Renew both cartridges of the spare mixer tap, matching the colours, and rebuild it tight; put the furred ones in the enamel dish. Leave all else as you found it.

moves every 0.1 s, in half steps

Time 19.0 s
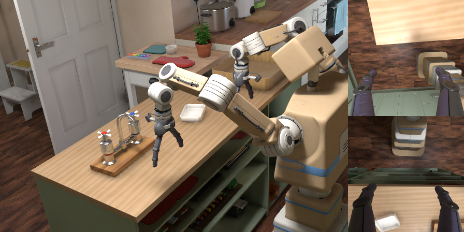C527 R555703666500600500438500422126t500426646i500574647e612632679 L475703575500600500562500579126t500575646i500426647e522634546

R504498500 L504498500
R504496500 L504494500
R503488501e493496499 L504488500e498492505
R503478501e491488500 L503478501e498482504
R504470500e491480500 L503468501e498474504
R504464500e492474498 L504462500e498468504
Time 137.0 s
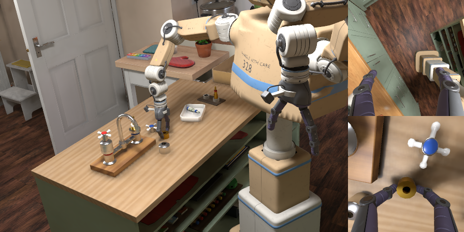C527 R464748694500600500539500592037t500474646i500527646e488633717 L559633470498600499451500587126t500575646i500426647e605567502

R502490499t500526489i500461482
R502478499t500527489i500461482
R503462501500498500500
R503448501500492500500
R502430499500486500500
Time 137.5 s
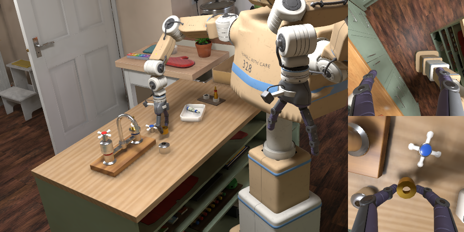C527 R464740695500600500535500594035t500475645i500527646e490630720 L559633470498600499451500587126t500575646i500426647e605567502

R502410499500478500500
R495400496500472500500
R485400490500468500500
R467406482502466499500
R447418471502464499500
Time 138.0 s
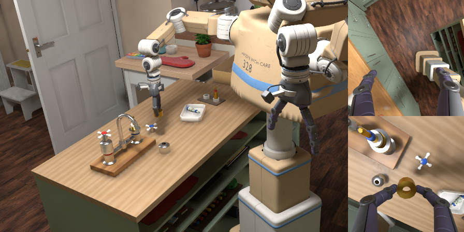C527 R458715692499600500509500600035t500475645i500527646e494622726 L559633470498600499451500587126t500575646i500426647e605567502

R430438462501464497500
R420456456499468498500
R416468453500470500500
R421474457501472502500e447478415
R434478464501478502500e456476419
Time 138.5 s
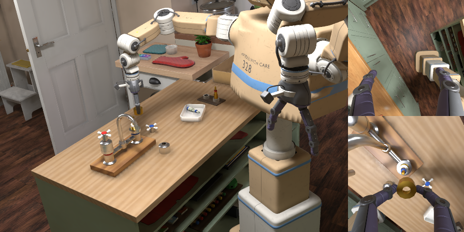C527 R437706681501600500481500598035t500475645i500527646e481617708 L558633470498600499451500587126t500575646i500426647e605567502

R457482476501486502500
R476488486501492502500
hold
hold
hold
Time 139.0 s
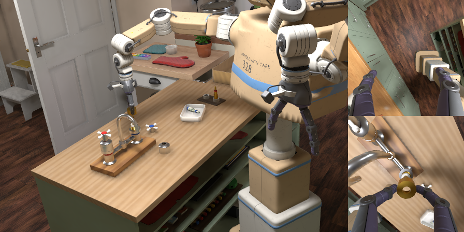C527 R432704678500600500476500597035t500475645i500527646e477615700 L559633470498600499451500587126t500575646i500426647e605567502

hold
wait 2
R504496500
R505496502
hold
hold
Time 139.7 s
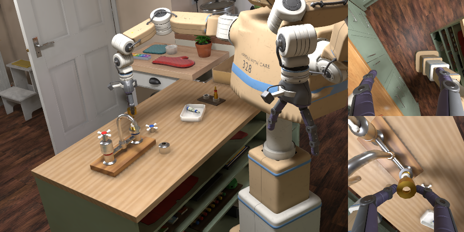C527 R432705678500600500476500597035t500475645i500527646e478615701 L559633470498600499451500587126t500575646i500426647e605567502

hold
R503508498
R503522498
R502536499
R503544501
